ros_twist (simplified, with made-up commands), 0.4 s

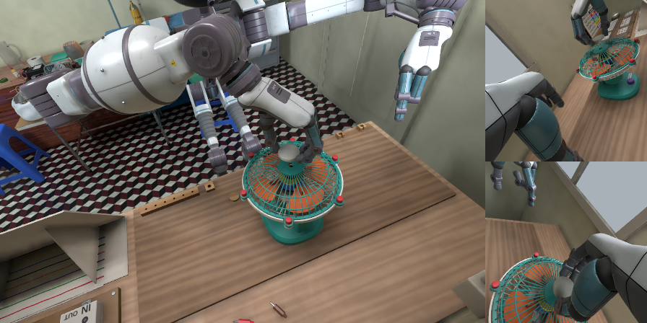R 817 -5 1082, 1 0 -100, 71 71 1, 38, tips 22 28 153, 34 86 154, 9 86 155. L 783 320 1060, 12 -12 -99, -70 70 -17, 68, tips 21 2 153, 22 -118 154, 8 -55 93. Base. Camera 1143 -180 1454, -67 14 -73, 35 93 -13

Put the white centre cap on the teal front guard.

right_twist: {linear: {x: 0.006, y: 0.006, z: -0.034}, angular: {x: 0.00, y: 0.00, z: 0.00}}
right_gripper: {position: 0.023}
right_thumb: {thumb_x: 0.000, thumb_y: 0.000, thumb_z: 0.000}
right_index: {index_x: 0.000, index_y: 0.000, index_z: 0.000}
right_middle: {middle_x: 0.000, middle_y: 0.000, middle_z: 0.000}
left_twist: {linear: {x: 0.000, y: 0.000, z: 0.000}, angular: {x: 0.00, y: 0.00, z: 0.00}}
left_gripper: {position: 0.068}
left_thumb: {thumb_x: 0.000, thumb_y: 0.000, thumb_z: 0.000}
left_index: {index_x: 0.000, index_y: 0.000, index_z: 0.000}
left_middle: {middle_x: 0.000, middle_y: 0.000, middle_z: 0.000}
cmd_vel: {linear: {x: 0.000, y: 0.000}, angular: {z: 0.000}}
